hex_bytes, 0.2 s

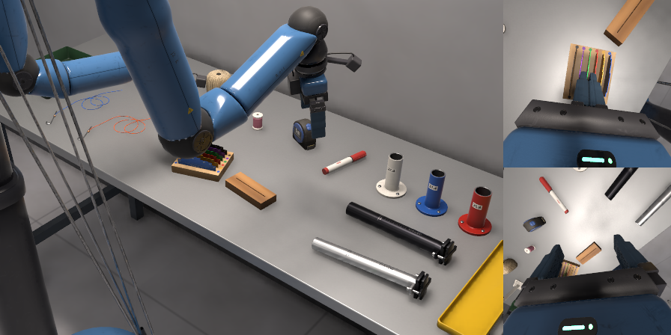R 131 734 1221, 10 99 14, 15 12 -98, 94. L -131 896 1380, 47 87 -16, -33 0 -94, 5. Camera 965, 0 58 82, 100 0 0

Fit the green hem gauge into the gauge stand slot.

8008008008008008000008007FE8A2800800800EBD
